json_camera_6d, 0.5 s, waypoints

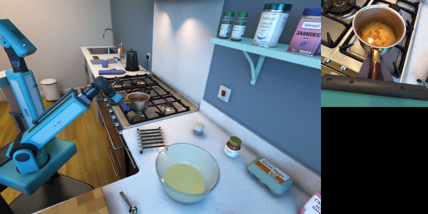R -232 6 1103, 37 52 77, 70 39 -60, 25. Camera 627, 6 -87 -50
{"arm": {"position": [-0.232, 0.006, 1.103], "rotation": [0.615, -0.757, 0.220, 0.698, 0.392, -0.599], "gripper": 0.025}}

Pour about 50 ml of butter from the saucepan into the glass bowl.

{"arm": {"position": [-0.229, -0.006, 1.096], "rotation": [0.620, -0.752, 0.225, 0.696, 0.395, -0.599], "gripper": 0.000}}
